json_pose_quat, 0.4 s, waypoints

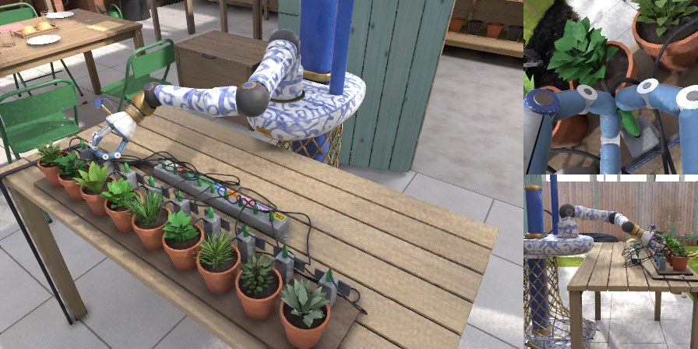R 680 -247 124, 87 -19 -46, -50 -41 -76, 2, tips 0 -3 133, 11 7 133, -9 5 132. Base. Camera 1148 739 736, -64 -50 -58, -60 80 -1
{"arm": {"position": [0.680, -0.247, 0.124], "rotation": [0.207, -0.693, 0.501, -0.475], "gripper": 0.002, "thumb": [0.000, -0.003, 0.133], "index": [0.011, 0.007, 0.133], "middle": [-0.009, 0.005, 0.132]}, "base": [0.000, 0.000, 0.000]}

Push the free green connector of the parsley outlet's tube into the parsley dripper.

{"arm": {"position": [0.678, -0.245, 0.121], "rotation": [0.188, -0.720, 0.516, -0.425], "gripper": 0.000, "thumb": [0.000, 0.002, 0.130], "index": [0.006, 0.004, 0.130], "middle": [-0.005, 0.003, 0.129]}}
